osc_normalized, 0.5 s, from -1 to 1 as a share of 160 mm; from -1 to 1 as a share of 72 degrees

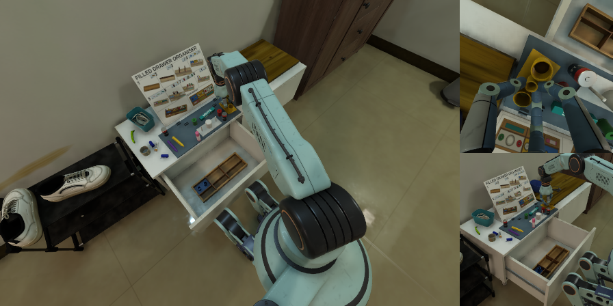R 605 -294 301, -6 -10 -99, 11 99 -11, 11, tips 0 -26 146, 7 5 147, -5 3 146. Base. Camera 72 166 1051, 34 -32 -89, -68 -73 0

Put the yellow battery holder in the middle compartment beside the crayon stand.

[-0.179, 0.271, 0.423, 0.010, -0.016, -0.192, 1.00, 0.000, 0.000, 0.000, 0.002, -0.008, -0.006, 0.007, -0.004, -0.006, 0.000, 0.000, 0.000]
